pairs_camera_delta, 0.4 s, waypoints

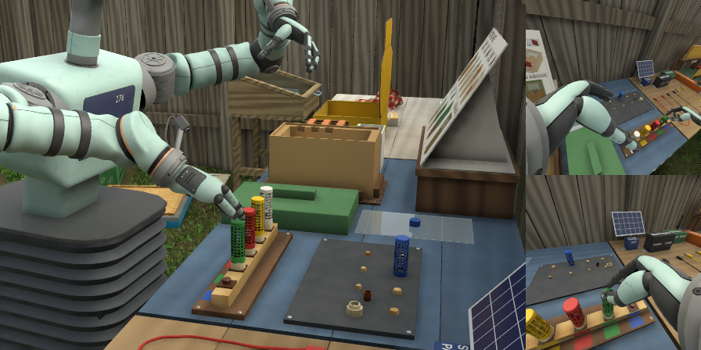R -43 61 1088, 54 58 60, 60 24 -77, 3, tips 13 28 104, 13 50 105, 5 37 62. L 44 -226 1331, -37 80 -48, -92 -23 32, 81, tips 13 10 103, 18 -89 104, 3 -89 105. Base. Camera 1351, 0 -96 -29

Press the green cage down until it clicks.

R: position x=+0 y=+14 z=+4 grip=-3 thumb thumb_x=+0 thumb_y=+2 thumb_z=-1 index index_x=+0 index_y=-2 index_z=+0 middle middle_x=+0 middle_y=+0 middle_z=-1 | L: position x=-1 y=+0 z=+1 | base forward=+0 left=+0 turn_left=+0.0
